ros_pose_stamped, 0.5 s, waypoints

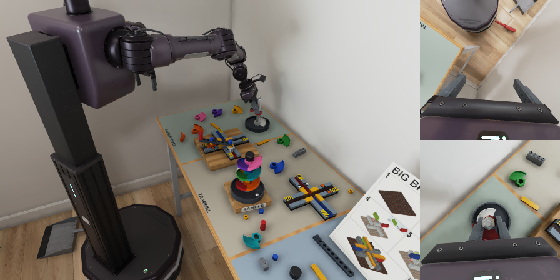R 629 -364 91, 14 -44 -89, -95 -32 1, 28. L 460 220 132, 0 0 -100, 0 100 0, 110. Base. Camera -476 -886 797, 65 48 -59, 58 -81 -2
right_pose: {position: {x: 0.6292, y: -0.3639, z: 0.0905}, orientation: {x: 0.788, y: -0.567, z: 0.192, w: 0.142}}
right_gripper: {position: 0.0276}
left_pose: {position: {x: 0.4604, y: 0.2197, z: 0.1315}, orientation: {x: 0.001, y: -1.000, z: 0.001, w: 0.001}}
left_gripper: {position: 0.1100}
base: {forward: 0.0000, left: 0.0000, turn_left: 0.000}

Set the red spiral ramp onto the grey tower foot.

right_pose: {position: {x: 0.6288, y: -0.3638, z: 0.0488}, orientation: {x: 0.788, y: -0.568, z: 0.194, w: 0.138}}
right_gripper: {position: 0.0396}
left_pose: {position: {x: 0.4603, y: 0.2196, z: 0.1315}, orientation: {x: 0.000, y: -1.000, z: 0.001, w: 0.001}}
